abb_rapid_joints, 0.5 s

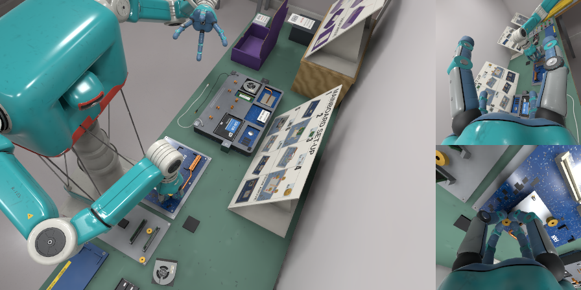R joints 64 37 -54 101 -107 102 163, 449 -139 35, -1 0 -100, 7 100 0, 10, tips 0 -12 123, 9 0 122, 0 11 122, -17 0 124. L joints 17 58 16 128 -58 55 -118, 380 231 315, 31 -95 -7, -95 -31 4, 126, tips 0 73 123, 73 0 123, 0 -73 123, -73 0 123. Torso joints 377. Base. Camera 661 -440 866, -14 53 -84, 92 37 8
T_ROB_R: MoveAbsJ [64.4,37.4,-54.2,100.7,-107.2,101.6,163.0], vmax, fine, tool0;
T_ROB_R: g_MoveTo 9.5;
T_ROB_R: Set_thumb [0.0,-11.9,122.7];
T_ROB_R: Set_index [8.5,0.0,121.8];
T_ROB_R: Set_middle [0.0,11.1,122.2];
T_ROB_R: Set_ring [-16.9,0.0,124.3];
T_ROB_L: MoveAbsJ [16.9,57.8,15.7,127.6,-57.6,55.1,-118.1], vmax, fine, tool0;
T_ROB_L: g_MoveTo 126.1;
T_ROB_L: Set_thumb [0.0,72.7,123.1];
T_ROB_L: Set_index [72.8,0.0,123.1];
T_ROB_L: Set_middle [0.0,-72.8,123.1];
T_ROB_L: Set_ring [-72.8,0.0,123.1];
Set_torso [377.4];
Set_base [0.0,0.0,0.0];

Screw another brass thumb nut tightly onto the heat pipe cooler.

T_ROB_R: MoveAbsJ [64.5,37.4,-54.1,100.6,-107.3,101.6,162.8], vmax, fine, tool0;
T_ROB_R: g_MoveTo 26.3;
T_ROB_R: Set_thumb [0.0,-19.3,122.6];
T_ROB_R: Set_index [22.4,0.0,122.0];
T_ROB_R: Set_middle [0.0,21.3,122.5];
T_ROB_R: Set_ring [-21.1,0.0,123.2];
